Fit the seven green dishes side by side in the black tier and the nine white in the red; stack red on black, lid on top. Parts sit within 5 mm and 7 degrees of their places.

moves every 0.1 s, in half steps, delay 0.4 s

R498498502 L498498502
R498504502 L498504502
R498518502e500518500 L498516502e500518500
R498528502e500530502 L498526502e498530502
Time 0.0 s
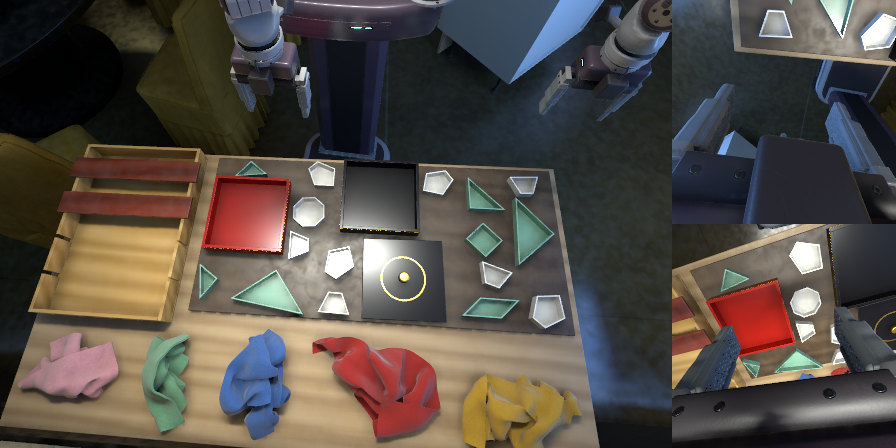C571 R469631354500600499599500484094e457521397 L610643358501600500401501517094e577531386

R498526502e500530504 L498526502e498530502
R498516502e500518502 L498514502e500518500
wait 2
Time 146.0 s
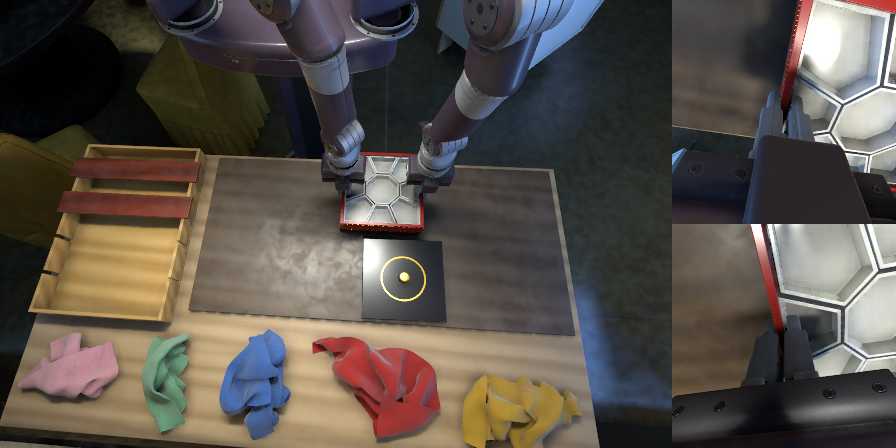C571 R500694342501600500600499493009e481571357 L545694339501600499400501507009e545567338

hold
hold
hold
hold
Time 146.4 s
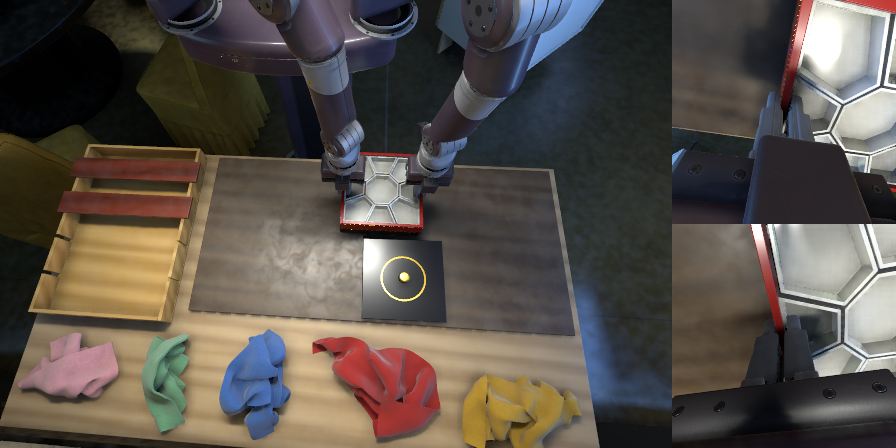C571 R500694342501600500600499494009e481571357 L545694339500600499400500507009e546567338

hold
hold
hold
hold
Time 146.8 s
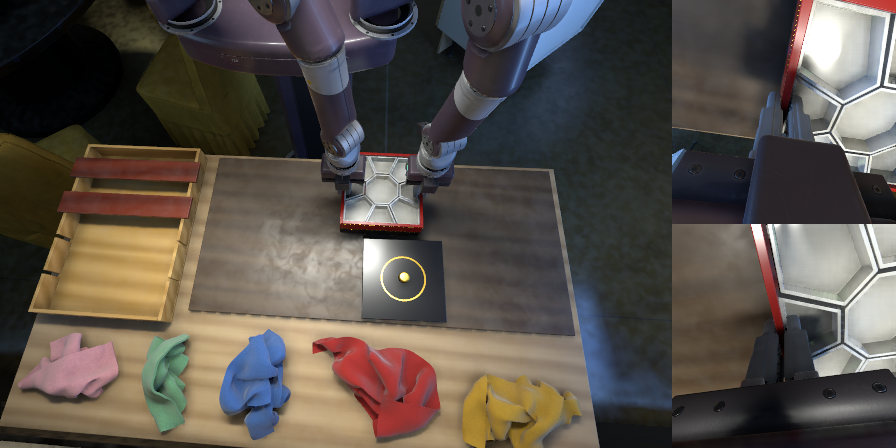C571 R500694342501600501600499494009e481571357 L545694339500600499400500507009e546567338

hold
hold
hold
hold
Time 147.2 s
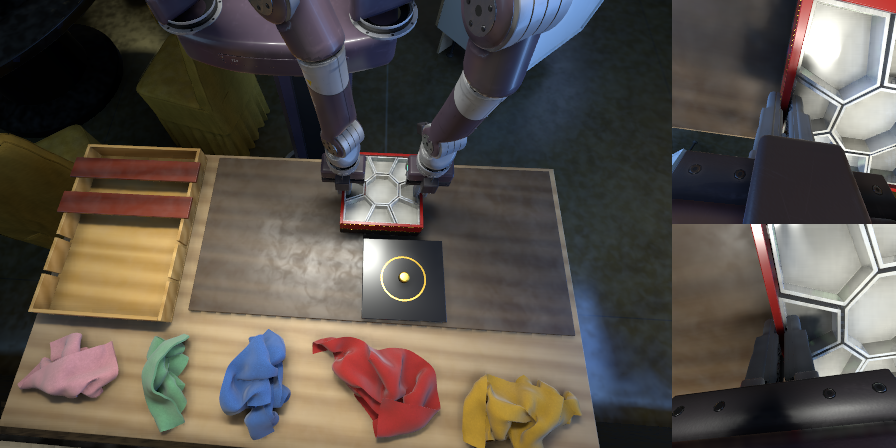C571 R500694342501600501600499494009e481571357 L545694339500600499400500507009e546567338

hold
hold
R498502502498500500515 L498500502500500500515
hold
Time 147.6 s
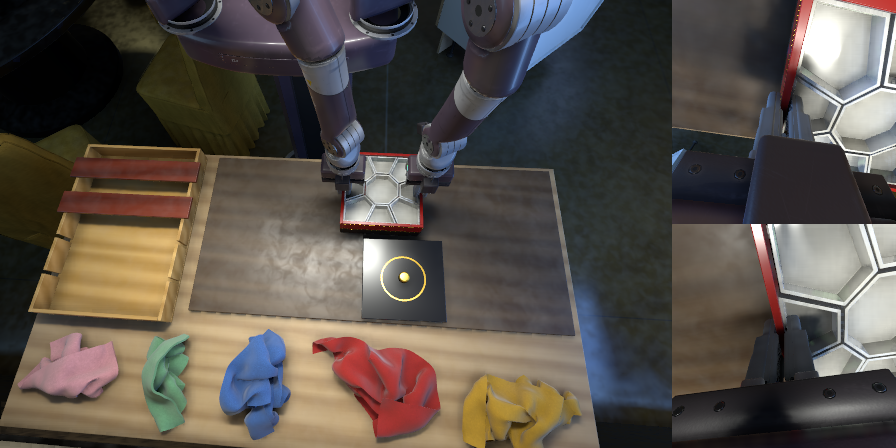C571 R500694342501600501600499494009e481571357 L545694339500600499400500507009e546567338

R498500502 L500498502
R498490502 L498488502
R498478502 L498478502
R496464504 L498466502
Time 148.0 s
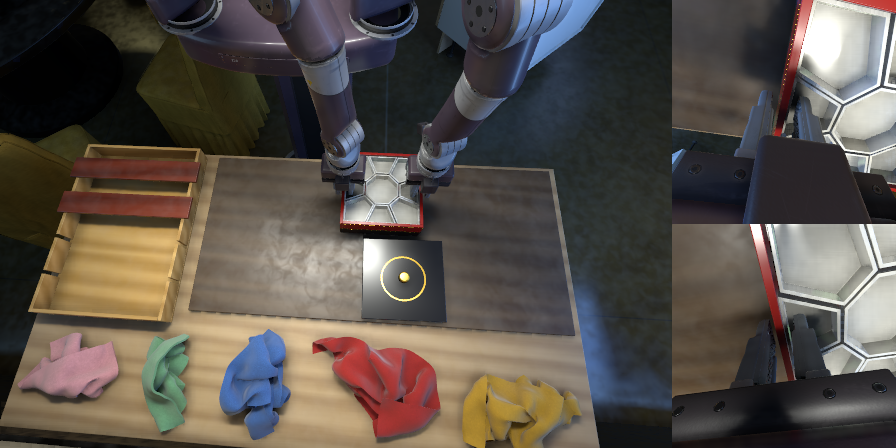C571 R500694342501600500600499494024e481571357 L545694339500600499400500507024e546567338

R494454504500500502531 L498458500500500500522
R480458503 L493462480
R460470504 L489470453
R434484504 L480484417
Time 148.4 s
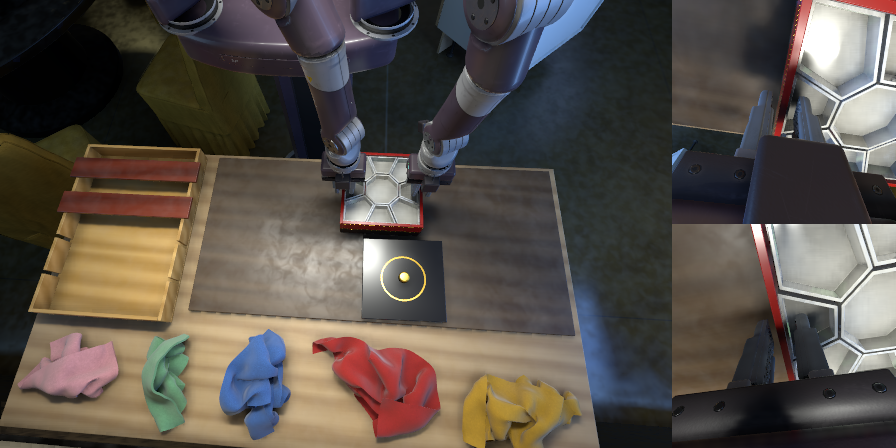C571 R500691342501600500600499493024e481570357 L546691339500600499400500507024e545565339

R411496507 L474494390502498500500
R403504507 L472498380
R405508507e477498487 L473500378e466524454
R425512508e467506472 L473504378498498500500e485516473
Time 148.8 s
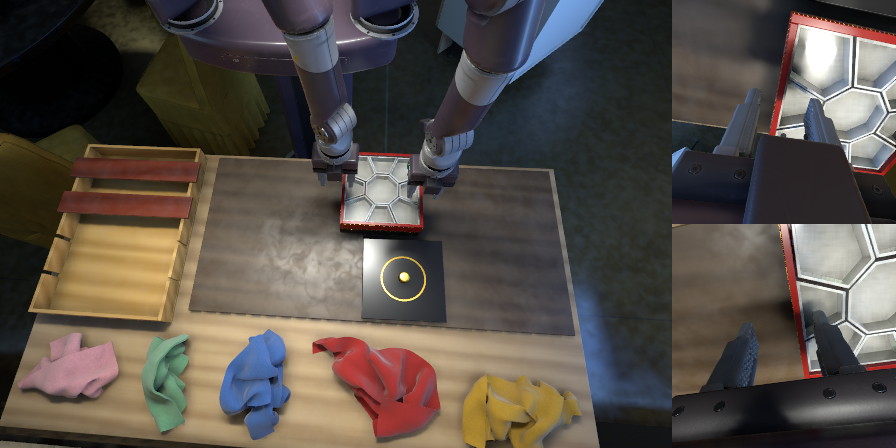C571 R494684342501600499600499494055e477561358 L544684331500600499400500507046e542558340

R452514505e479512475 L472508384498498498500e470546464
R478508505 L479512411e478546469
R494500502 L485512441
Re504500492 L493508474
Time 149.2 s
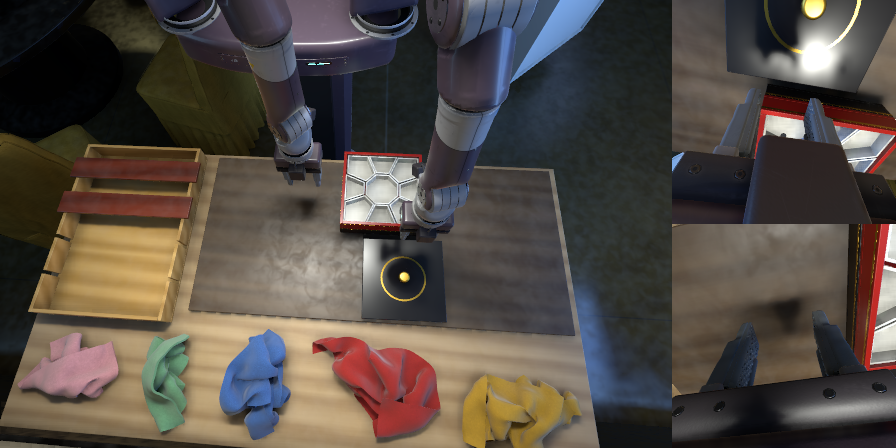C571 R474685343500600499600500494055e468559353 L538684305500600500400500506046e533561332

Re509500488
R498500502500500500500 L498500502
R498500502
hold
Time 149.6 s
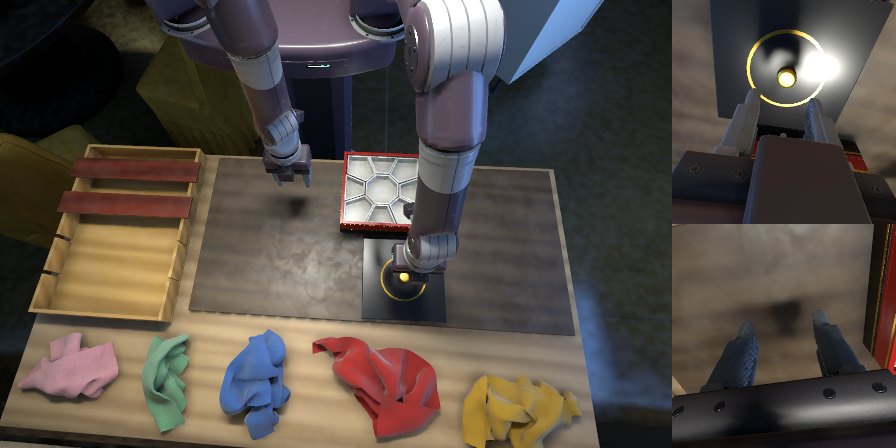C571 R469687344500600500600500494055e464560351 L534686288501600500400501505046e528570326

hold
Re507500488 L500498502e500502502
hold
L498506502
